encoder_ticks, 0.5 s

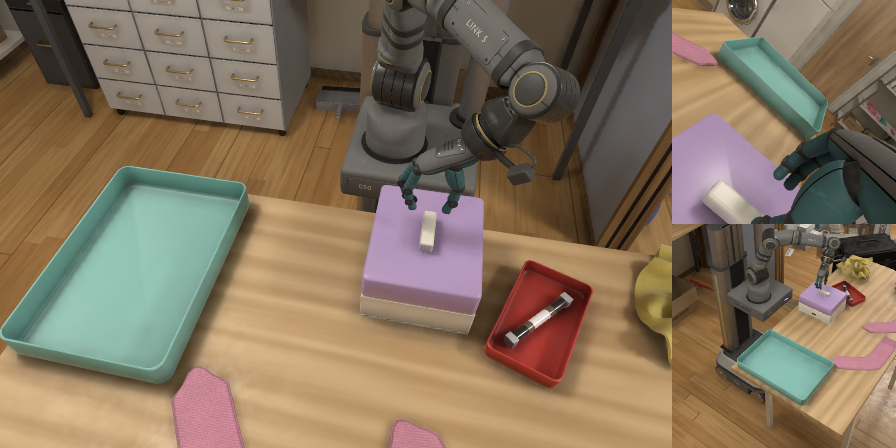R joints 12 16 50 90 -43 101 131, 427 93 165, 8 0 -100, -2 -100 0, 36, tips 13 15 105, 18 63 105, 3 64 105. Torso joints 407. Base. Camera 941 77 689, -64 -16 -75, -23 97 -1
2188,2230,2622,3073,1561,3200,3544,36,13,15,105,18,63,105,3,64,105,407,0,0,2048

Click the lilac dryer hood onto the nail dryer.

2237,2126,2617,3061,1630,3265,3420,36,13,15,105,18,63,105,3,65,105,407,0,0,2048
